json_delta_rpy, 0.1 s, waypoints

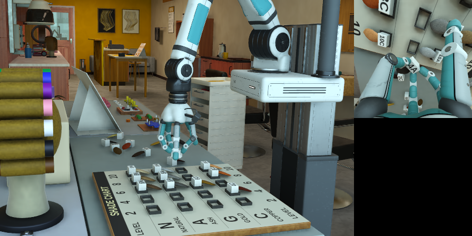R 418 156 85, 0 -1 -100, 86 -51 1, 28, tips 0 -21 145, 100 -32 140, 13 19 145, -12 18 145, -97 -32 141. Base. Camera 684 1479 433, -19 -96 -18, -98 19 2

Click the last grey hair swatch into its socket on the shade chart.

{"arm": {"position": {"x": 6.5, "y": 34.1, "z": -0.7}, "rotation": {"roll": 0.6, "pitch": 0.0, "yaw": -7.5}, "grip": 0.09, "thumb": {"thumb_x": 0.0, "thumb_y": 27.9, "thumb_z": -18.9}, "index": {"index_x": 0.5, "index_y": -0.1, "index_z": -0.3}, "middle": {"middle_x": -14.9, "middle_y": -22.2, "middle_z": -15.4}, "ring": {"ring_x": 14.1, "ring_y": -21.3, "ring_z": -15.3}, "little": {"little_x": 4.4, "little_y": 1.5, "little_z": 2.1}}, "base": {"forward": -0.4, "left": 0.2, "turn_left": 0.0}}
